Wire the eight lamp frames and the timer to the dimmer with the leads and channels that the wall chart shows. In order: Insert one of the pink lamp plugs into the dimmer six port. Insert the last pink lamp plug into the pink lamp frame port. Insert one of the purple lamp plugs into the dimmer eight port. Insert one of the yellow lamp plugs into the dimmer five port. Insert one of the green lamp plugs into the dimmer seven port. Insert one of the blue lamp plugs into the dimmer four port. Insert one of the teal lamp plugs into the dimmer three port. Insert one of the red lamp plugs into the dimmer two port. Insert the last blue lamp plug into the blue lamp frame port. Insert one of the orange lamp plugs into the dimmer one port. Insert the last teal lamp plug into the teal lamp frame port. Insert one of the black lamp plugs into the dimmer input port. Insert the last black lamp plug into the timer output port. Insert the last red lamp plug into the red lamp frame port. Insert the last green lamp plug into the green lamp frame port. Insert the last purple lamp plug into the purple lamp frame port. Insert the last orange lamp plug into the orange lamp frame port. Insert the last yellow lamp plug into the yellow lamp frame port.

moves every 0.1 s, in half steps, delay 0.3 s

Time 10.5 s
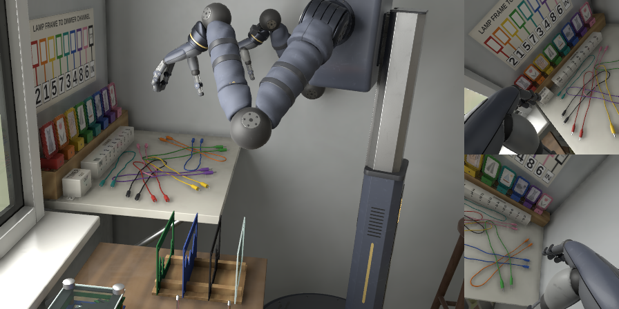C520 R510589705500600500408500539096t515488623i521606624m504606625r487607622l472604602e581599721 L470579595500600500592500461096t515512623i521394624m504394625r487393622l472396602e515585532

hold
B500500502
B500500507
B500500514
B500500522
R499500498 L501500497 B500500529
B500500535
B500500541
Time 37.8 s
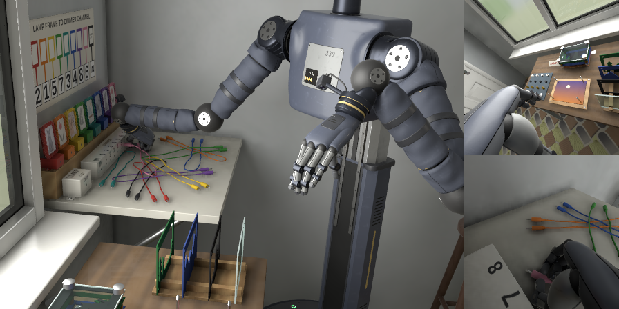C520 R423663708471586541590510542000t519535605i519557607m507543572r490541564l479539558e489614650 L547596488500600500580500561096t515512623i521394624m504394625r487393622l472396602e624603496

Rt500506497m500500497r500500497l500500498
hold
R499502498t500508497i501492497m500500497r500501497l500500498
R499496498t500508496i501492496m500500497l500501498
R499484498t500509496i502491496m500500497r500501497l500501498
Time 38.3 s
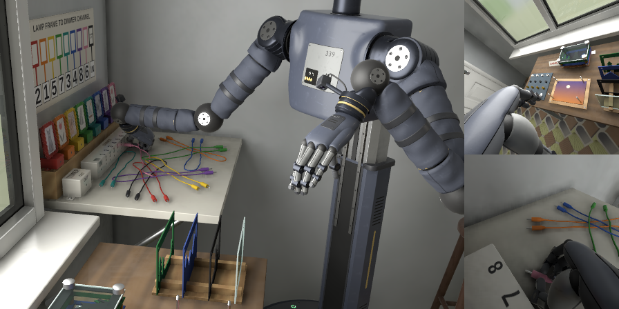C520 R423663708471586541590510542000t518535605i519557607m507543568r490540560l479540555e489614650 L547596488500600500580500561096t515512623i521394624m504394625r487393622l472396602e624603496

R502460499m500501498r500501498l500501498
R508440499t500506498i501493497m500501498r500501498
R511426500500498500500t500504499i500496498m500501499r500501499l500501499
R511424507501492497500i500495497e506504493
R508436521501478497500t501506497e514510497
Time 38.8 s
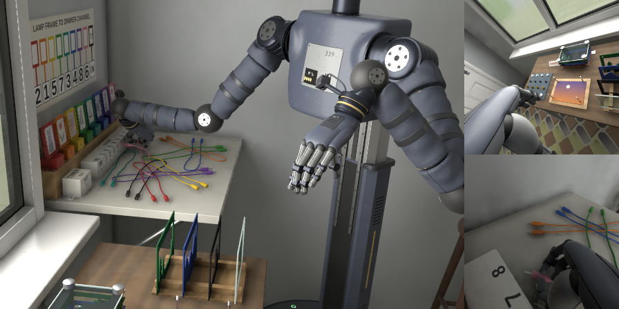C520 R424655708471586541590510543000t517535606i519557608m507544563r490542556l478541551e489614649 L547596488500600500580500561096t515512623i521394624m504394625r487393622l472396602e624603496

R504456535501462497500i501494496e526518512
R499474549502448495500i501494497e541524534
R496484557504440494500t501504498i501496498e549522550
R494488562505436496500i501495497
R493488560505436496500t500506498
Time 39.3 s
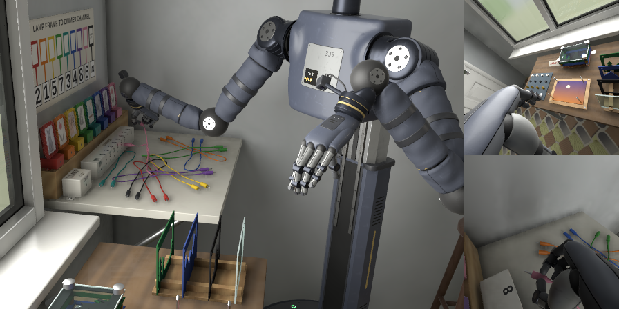C520 R425640714463587532575507566000t517535606i518557608m507545563r490543556l478542551e495618652 L547596488500600500580500561096t515512623i521394624m504394625r487393622l472396602e624603496

R490488559505438496500t500507497i501494496
R487490556505440496500t501508496i502493496
R476496545504452499500i502492495
R466502534503468501500t501509495i502491495
R458508520502484499500
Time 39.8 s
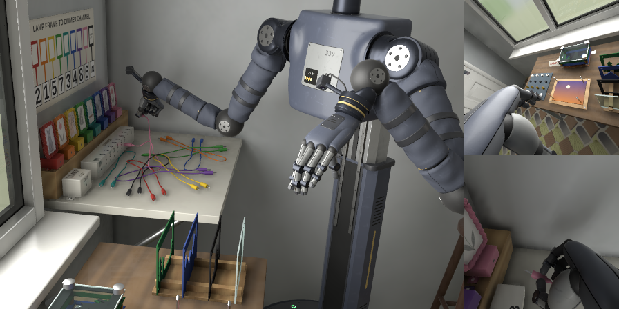C520 R422637730454588511526501596000t517535606i519557608m507545563r490543556l478542551e508621668 L547596488500600500580500561096t515512623i521394624m504394625r487393622l472396602e624603496

R459508509
R469506503t501508496i500492495
R484502502t501507497i500493496e492494507
Rt501504498i500496498
Rt500504498
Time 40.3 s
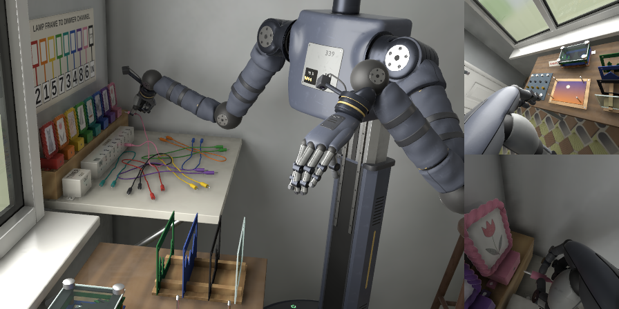C520 R412639734454588505511500599000t518535606i519557608m507545563r490543556l478542551e503617674 L546596488500600500580500561096t515512623i521394624m504394625r487393622l472396602e624603496

hold
hold
hold
hold
hold
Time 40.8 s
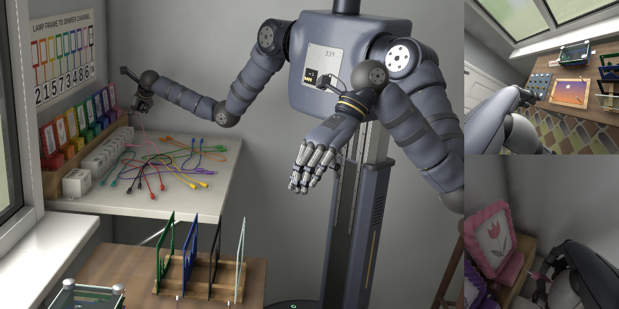C520 R411639735453588505511500599000t518535606i519557608m507545563r490543556l478542551e503616675 L547596488500600500580500561096t515512623i521394624m504394625r487393622l472396602e624603496

hold
R494500500499500492500
R487500499498498484500
R483498500497498486500
R486498503499500492500
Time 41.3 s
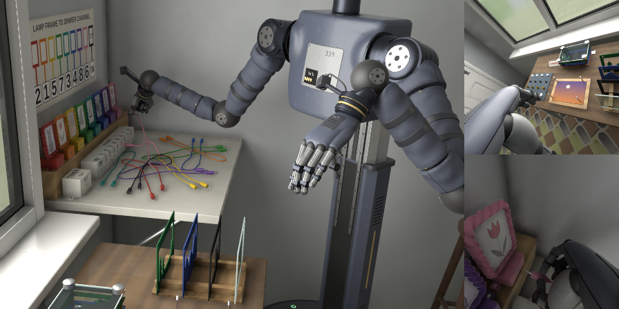C520 R411639735455589505511500599000t517535606i519557608m507545563r490543556l478542551e502616675 L547596488500600500580500561096t515512623i521394624m504394625r487393622l472396602e624603496

R488498502
R492498501
hold
Rt502505498i501495497
Rt502506497i501494496
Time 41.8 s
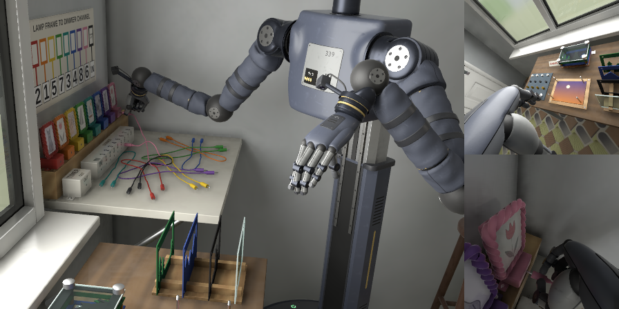C520 R408639735462592504511500599000t517535606i519557608m507545563r490543556l478542551e497612677 L547596488500600500580500561096t515512623i521394624m504394625r487393622l472396602e624603496

Rt502507497i501493496
R498500501t502508496i501492496
Rt502509495i501492495
Rt502510495i502491495
Rt503514493i503488492
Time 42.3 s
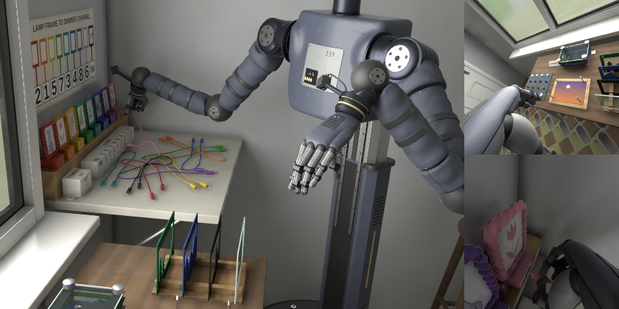C520 R408639735462592504511500599000t517535606i519557608m507545563r490543556l478542551e497612677 L547596488500600500580500561096t515512623i521394624m504394625r487393622l472396602e624603496

R496500501t503517490i503484489
R496500501500502500500t503518490i504484489
R494498502500504500500t503518489i504483489
R492498501500504500500
R490498502500506500500
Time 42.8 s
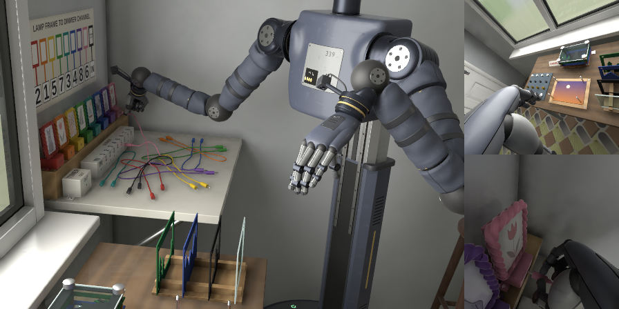C520 R408639735462592504511500599000t517535606i519557608m507545563r490543556l478542551e496612676 L547596488500600500580500561096t515512623i521394624m504394625r487393622l472396602e624603496

R490500502500506500500
R490500502500506500500
R490498502500506500500
R488500502500506500500
R486500503500506500500
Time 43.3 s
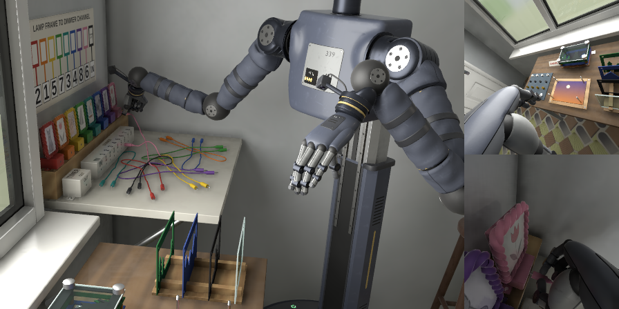C520 R406639735462592506516500599000t516535606i518556609m507545563r490543556l478542551e494610676 L547596488500600500580500561096t515512623i521394624m504394625r487393622l472396602e624603496

R484498502501508502500
R479500501501506502500
R477500502
R477500502
R482500503
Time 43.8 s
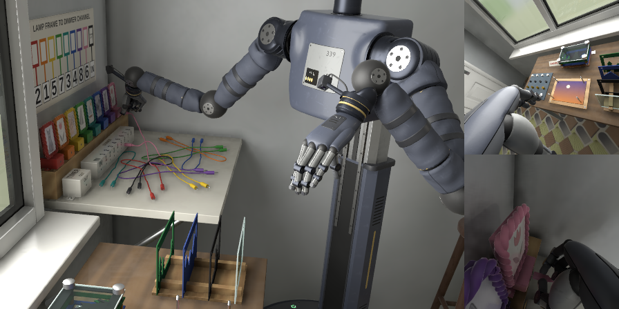C520 R405639735463592508522500597000t515536605i518557609m507545563r490543556l478542551e491608675 L547596488500600500580500560096t515512623i521394624m504394625r487393622l472396602e624603496

R481500501
hold
hold
hold
hold
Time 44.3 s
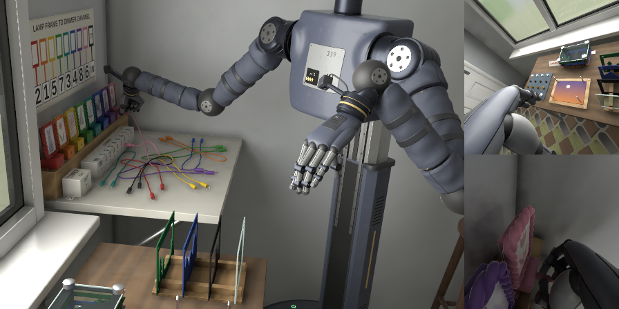C520 R404639735463592509523500597000t514537605i518557609m507545563r490543556l478542551e489607675 L547596488500600500580500560096t515512623i521394624m504394625r487393622l472396602e624603496

R485500501t503510496i502490494
R487500500t500501500i500499500
R494502500500500500500t500498500i500501500
R502504499t501496501i500502500
R507504497t500495501i499503499
R507502497t501496501i499506500m500499502r500499502l500499501
Rt502498500i499505499m500499506r500499504l501498503
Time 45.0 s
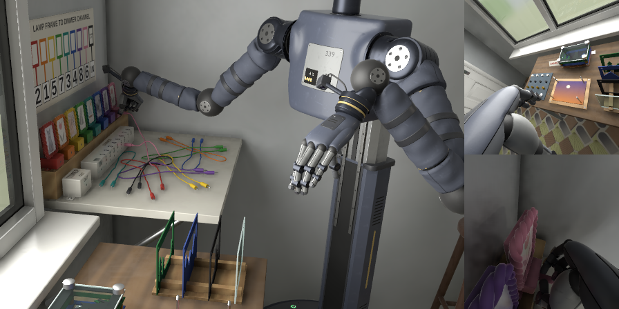C520 R403638735462592509522500597002t513535605i518559609m507545563r490543556l478542551e489607675 L547596488500600500580500561096t515512623i521394624m504394625r487393622l472396602e624603496

R505500502t503499500i500503499m500498507l501498506 L498500501
R507494502i500500499m499500506r500499506l500500504
R512484498t502500500m499500505l500500502
R524474489500494500500i500499500r500499505l500500502 L502500499
R536470478500486500500i500499500r500500502
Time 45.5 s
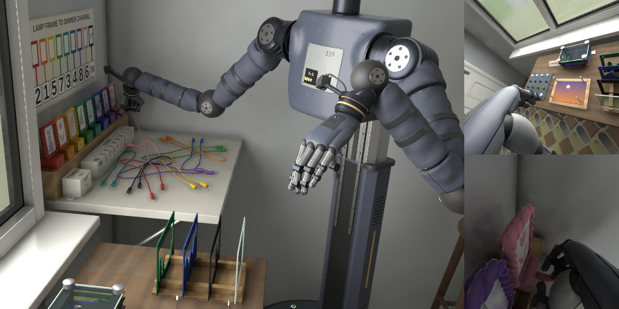C520 R404638735463592509522500597008t516531606i518565608m507543570r490541561l478540556e491608675 L546596489500600500580500561096t515512623i521394624m504394625r487393622l472396602e624603496

R553476459499472503500m500501501r500500502l500500502
R567482440499458503500m500501501e595552496
R575488431501450502500e609550500
R575492431501444502500e608540502
R565500435498440501500l501499501e603526506
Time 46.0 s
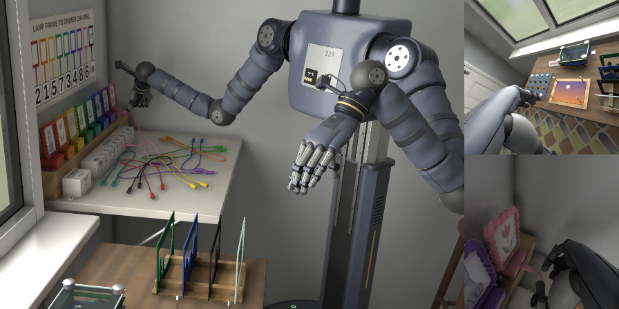C520 R416632726461592501503500600008t517531606i518564608m506543573r490540566l478540559e505618674 L546596488500600500580500561096t515512623i521394624m504394625r487393622l472396602e624603496

R554504444498438501500e596512515
R544510452499434503500e587500527
R536516454497432503500
R532516456496432501500
R532514456496432501500
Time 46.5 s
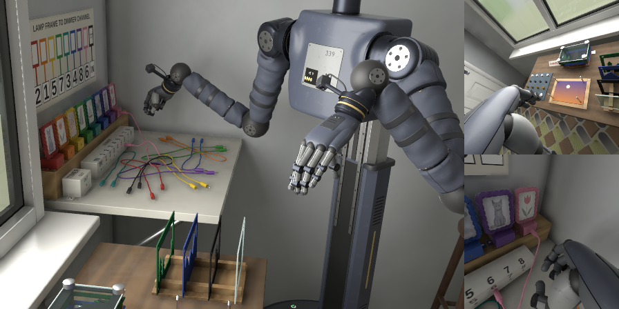C520 R433632709465591480449500586008t517531606i518564608m506544574r490540566l479539560e532624677 L547596488500600500580500561096t515512623i521394624m504394625r487393622l472396602e624603496

R532514456497432503500
R533516458497432503500
R531516456496432501500
R531516456496432500500
R532516454496432500500
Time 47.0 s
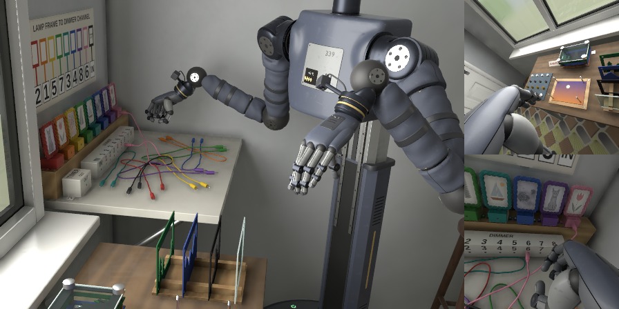C520 R443636696483590461408500539007t517531606i518564608m506544574r490540566l479539560e547618688 L547596488500600500580500561096t515512623i521394624m504394625r487393622l472396602e624603496

R530516455496432500500
R530516455496432500500e478486521
R531516452496432500500
R530514450496434500500
R531514452497434497500
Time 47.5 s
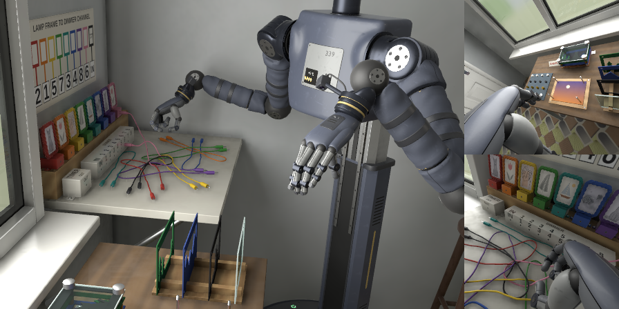C520 R453640683510589456403500477007t517531606i518564608m506544574r490540566l479539560e547612696 L547596489500600500580500561096t515512623i521394624m504394625r487393622l472396602e624603496

R531516452497432497500
R533516451497432497500
R532514449499434498500
R532514449499436498500
R534516449499436496500
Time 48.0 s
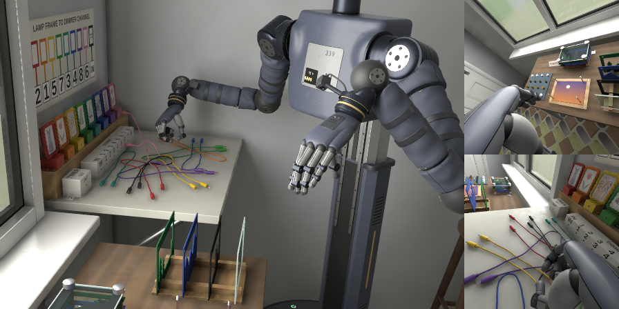C520 R463644670537588469436500423007t517531606i518564608m506544574r490540566l479539560e536608701 L547596489500600500580500561096t515512623i521394624m504394625r487393622l472396602e624603496

R533520451499440496500e453486507
R530528455499452498500e464482512
R528534462499466498500
R522530473499482498500
R513520484498492501500
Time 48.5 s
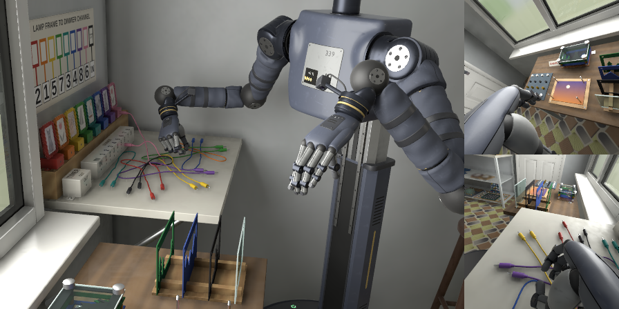C520 R472650658549587494487500401007t517531606i518564608m506544574r490540566l479539560e524605703 L546596488500600500580500561096t515512623i521394624m504394625r487393622l472396602e624603496

R506510493
hold
hold
R511510500
R523522500502502499500
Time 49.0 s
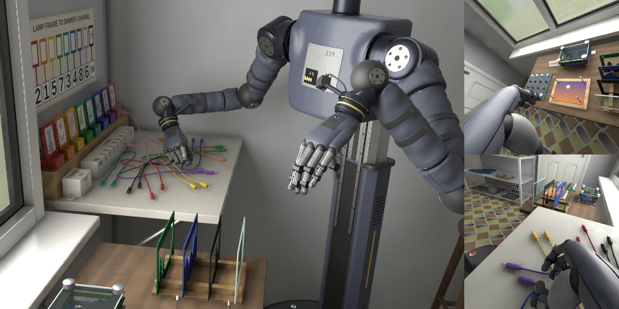C520 R475655654550587498497499400007t517531606i518564608m506544574r490540566l479539560e523606702 L547596488500600500580500561096t515512623i521394624m504394625r487393622l472396602e624603496

R528530500
R523530500
R515528499
R508522499
hold
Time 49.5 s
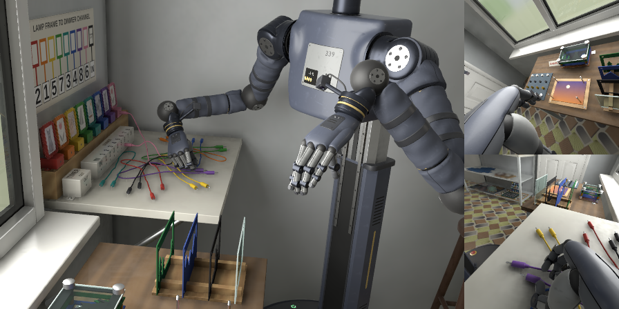C520 R481660654550587498496500400007t517531606i518564608m506544574r490540566l479539560e528607701 L547596488500600500580500561096t515512623i521394624m504394625r487393622l472396602e624603496

R503508501 L500500500
Ri500500501
Rr499500500
Rt500503500i500497501
Rt500504500i500496501
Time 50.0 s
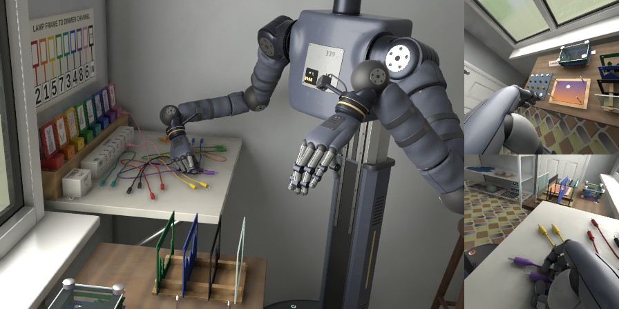C520 R481662654549587497496499400007t517531606i518563607m506544574r490540566l479539560e529608701 L547596488500600500580500561096t515512623i521394624m504394625r487393622l472396602e624603496

Ri500496501
Rt500503500i500495500
Ri501495500
Rt500502500i501495500
Rt500500499i500498499
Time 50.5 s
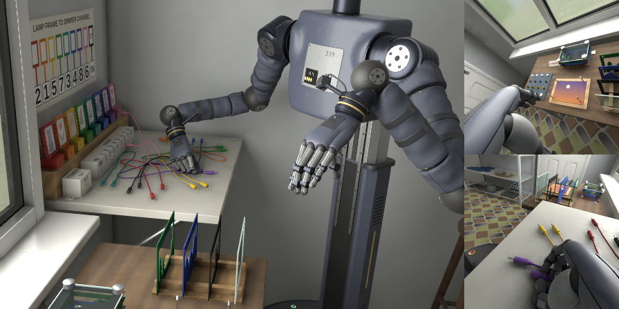C520 R481662654549587497496499400003t518534606i518560608m506544574r490540566l479539560e529608701 L547596488500600500580500561096t515512623i521394624m504394625r487393622l472396602e624603496

Rt500503498i500495497m500500498r501501498l500501498
Rt500506497i501493496m500500497r501500497l501500497
Rt501507497m500500497r500500497l501500497
Rm500500497r500500497l501500497
Ri501494497m500500497r500500497
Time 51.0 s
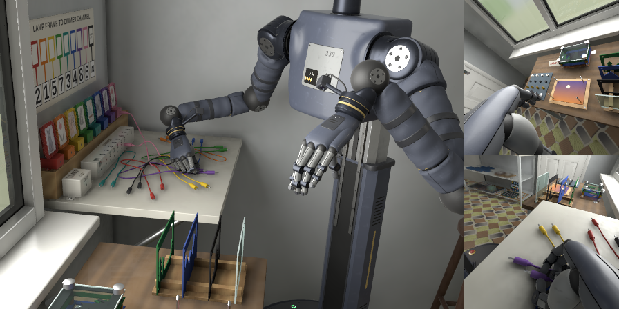C520 R481662653549587497496499400000t518535606i519557607m506544572r490540565l479539558e529608701 L547596488500600500580500561096t515512623i521394624m504394625r487393622l472396602e624603496

Rm500500497l500500498
Rm500500497r500500497l500500498
hold
Rm500500497r500501497l500501498
hold
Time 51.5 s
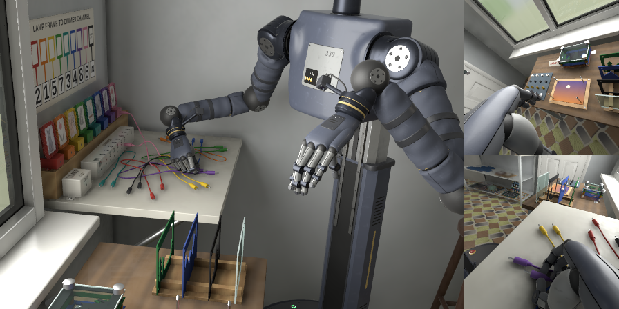C520 R481663653549587498496500400000t518535606i519557607m506544567r490540561l479539554e529608701 L547596488500600500580500561096t515512623i521394624m504394625r487393622l472396602e624603496

Rt501508497i502492497m500501497r500501498l500501498
R501496502t501508496i502492496r500501498
R500484504500502500500t501509496l500501499
R495470510500512500500t500508496r500501499l500501499
R487460518500526500500t500505498i499495498
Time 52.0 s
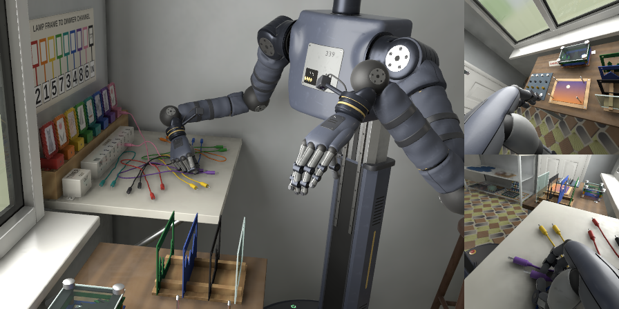C520 R481662654550587498496500400000t518535606i520557608m506545563r490541557l478541552e529608701 L547596488500600500580500561096t515512623i521394624m504394625r487393622l472396602e624603496

R478462532500542500500t500504498i499496498r499501499
R469468544500556500500
R467472549500564500500i501495497
R468472551500568500500t501506498i501494497
R468474551500568500500t501507497i501493497
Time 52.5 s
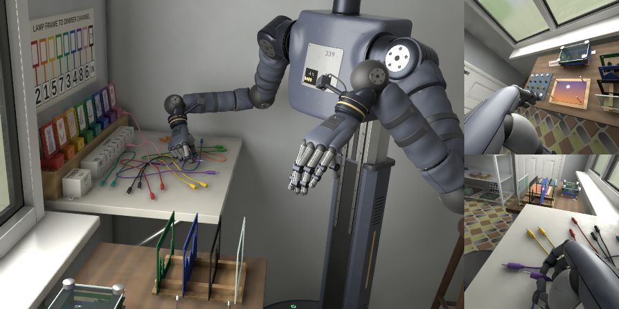C520 R477653660547587483466500406001t517535606i518557608m506545563r490543556l478542551e536606704 L547596488500600500580500561096t515512623i521394624m504394625r487393622l472396602e624603496

R467476549500566500500i501493496
R468478546501566502500t501508496i501492496
R470482545503568501500t501509495i502491495
R471486543502568499500
R472488540500568500500t501510495
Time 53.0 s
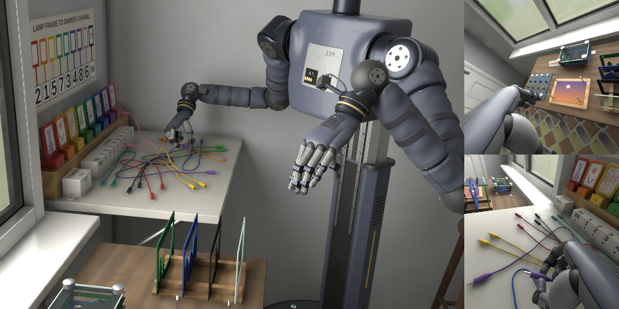C520 R467646672527587459417500445000t517535606i518556608m506545563r489543556l478542551e551607701 L547596488500600500580500561096t515512623i521394624m504394625r487393622l472396602e624603496

R472490540501566502500
R472490540501566502500
R472490540502568499500e518526457
R472490538502568499500e506534448
R471490537500568500500
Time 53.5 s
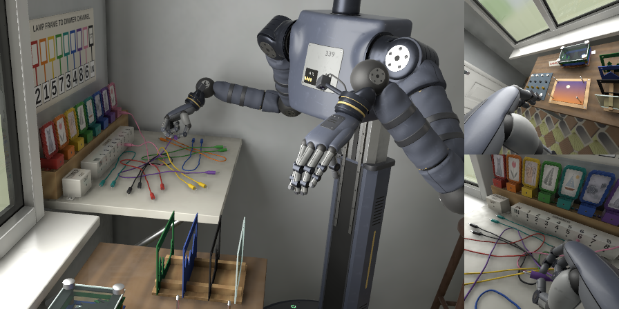C520 R458643684497587451400500506000t517535606i519556608m506545563r489543556l478542551e561611694 L547596488500600500580500561096t515512623i521394624m504394625r487393622l472396602e624603496

R471490537500568500500
R471490537502568499500
R470490535502568499500
R468490535502568499500
R468492535502568499500
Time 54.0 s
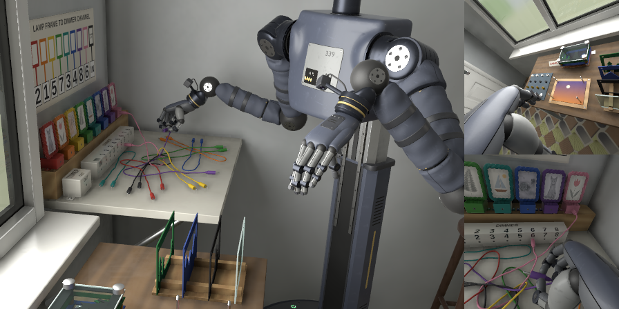C520 R449640695469587463424500565000t517535606i519556608m506545563r489543556l478542551e558621679 L547596488500600500580500561096t515512623i521394624m504394625r487393622l472396602e624603496

R467496536501566497500
R465504537501564497500
R462528540501560497500
R458552541501552497500
R455568540502540499500
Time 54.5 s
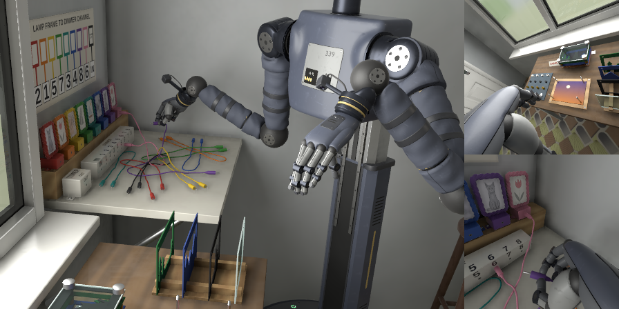C520 R440639706453587488476500597000t517536606i519556608m506545563r489543556l478542551e538629661 L547596488500600500580500561096t515512623i521394624m504394625r487393622l472396602e624603496

R455572534502530499500e443492490
R459560522499518498500
R466542511499508498500
R476524505
R485510501t501508496i501492495
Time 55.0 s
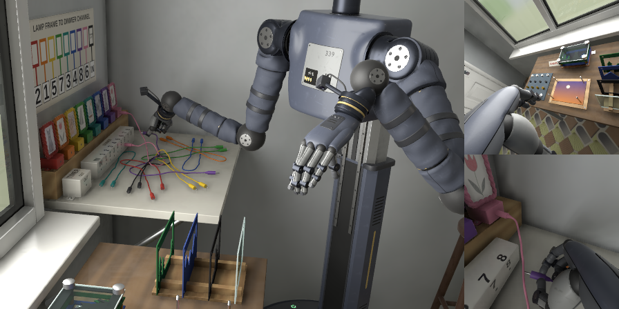C520 R429655716452588505510500599000t517536606i519556608m506545563r489543556l478542551e521628654 L547596488500600500580500561096t515512623i521394624m504394625r487393622l472396602e624603496

Rt501505498i501494497
Rt501504498i501495498
hold
Rl501500501
Ri500495497m500500501r500500501
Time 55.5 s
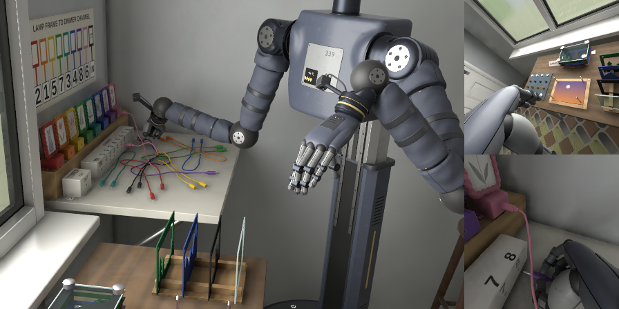C520 R425658717453588505511500599000t517535606i519556608m506545563r489543556l478542551e518627655 L547596488500600500580500561096t515512623i521394624m504394625r487393622l472396602e624603496

hold
hold
R506498500
R513494500
R523488498
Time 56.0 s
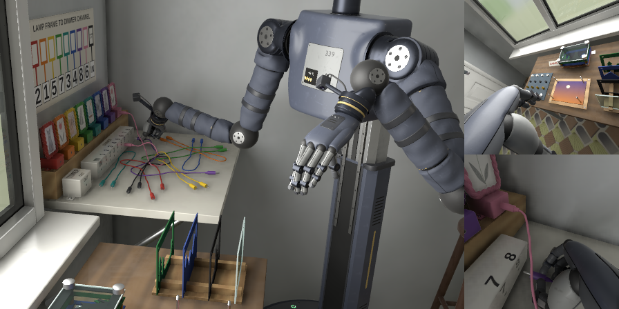C520 R425658717453588505511500599001t518535606i518556608m506545564r490543557l478542551e518627655 L547596488500600500580500561096t515512623i521394624m504394625r487393622l472396602e624603496

R529484498501500502500
R532478499
R530476500501500504500
R524498502
R518524504501500502500
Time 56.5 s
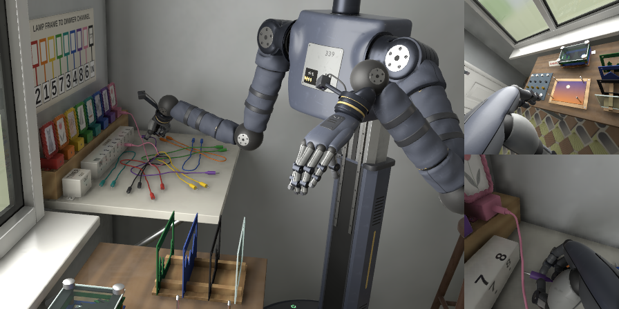C520 R431654717452588505511500599001t518535606i518556608m506545564r490543557l478542552e523629653 L547596488500600500580500561096t515512623i521394624m504394625r487393622l472396602e624603496

R511540502
R507540502501500502500
R503528501
R502516499
R500506500
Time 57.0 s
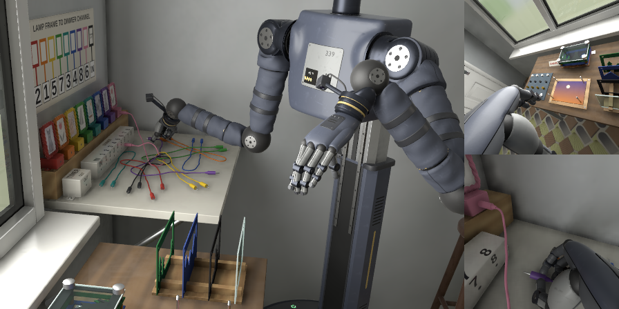C520 R435660717450586506511499599001t518535606i518556608m506545564r490543557l478542552e528630652 L547596488500600500580500561096t515512623i521394624m504394625r487393622l472396602e624603496

hold
hold
hold
hold
Rt500502499i500498499
Rt500500499i500499500
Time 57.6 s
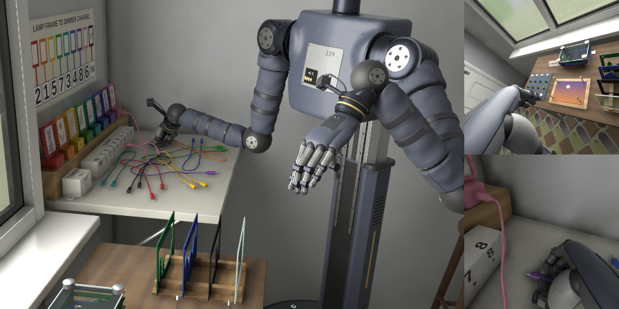C520 R436662717450586506511499599001t518535606i518556608m506545564r490543557l478542552e528630652 L547596488500600500580500561096t515512623i521394624m504394625r487393622l472396602e624603496

Rt500498500i500501500
R500498500t500497500i500503499
Rt500496502i499504499
R502496499t500496500
R508488499t500499500i499504500m500499504r500500502l500499501e508500505
R516480498i500502500m500500506r500500504l501497503e513502506
